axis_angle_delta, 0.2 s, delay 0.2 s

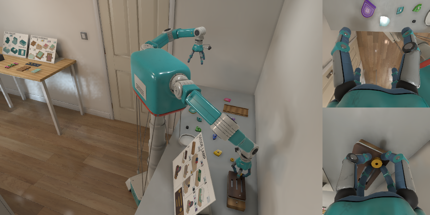R 235 -610 64, 0 0 -100, 48 -87 0, 33, tips 0 -23 123, 23 0 123, 0 23 124, -23 0 123. L 423 175 438, 0 0 -100, 0 -100 0, 126, tips 0 73 123, 73 0 123, 0 -73 123, -73 0 123. Base. Camera -541 -1082 1058, 38 73 -57, 89 -45 2

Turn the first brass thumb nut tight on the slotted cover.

right position: 0.0 0.1 0.1; rotation: 0.01 -0.01 1.00 42.0; gripper: 2.2; thumb: 0.0 0.5 0.0; index: -0.5 0.0 0.0; middle: 0.0 -0.6 -0.1; ring: 0.6 0.0 -0.1
left position: 0.0 0.0 0.0
base: 0.0 0.0 0.0
